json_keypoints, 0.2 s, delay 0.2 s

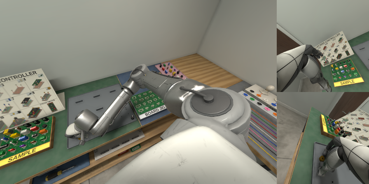R 481 93 10, 0 0 -100, 64 77 0, 14, tips 16 29 122, 18 73 124, 7 47 80, -11 43 71. L 579 347 417, 0 0 -100, -100 0 0, 104, tips 9 10 133, 25 -112 135, 6 -113 135, -11 -113 131. Base. Head -39 48. Camera 117 -48 637, 51 -42 -75, -63 -77 0
{"right": {"points": [481.5, 93.0, 130.1, 470.3, 79.5, 10.2, 492.2, 105.9, 10.1], "thumb": [16.2, 29.2, 122.0], "index": [17.6, 72.8, 123.9], "middle": [7.2, 46.5, 79.7], "ring": [-10.6, 43.1, 70.9]}, "left": {"points": [579.8, 346.8, 536.8, 517.6, 346.5, 417.0, 641.3, 346.6, 416.6], "thumb": [8.8, 9.9, 133.1], "index": [24.9, -112.5, 134.8], "middle": [6.5, -112.6, 135.3], "ring": [-11.4, -113.3, 131.3]}, "base": [0.0, 0.0, 0.000], "head": [-0.686, 0.844]}

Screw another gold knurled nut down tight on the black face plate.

{"right": {"points": [482.0, 92.5, 129.7, 473.2, 82.0, 9.7, 490.3, 102.4, 9.6], "thumb": [17.2, 34.2, 122.0], "index": [18.6, 66.7, 123.9], "middle": [7.2, 46.5, 79.4], "ring": [-10.7, 43.8, 70.7]}, "left": {"points": [579.7, 346.9, 536.8, 517.5, 346.6, 417.0, 641.2, 346.7, 416.7]}, "head": [-0.684, 0.844]}
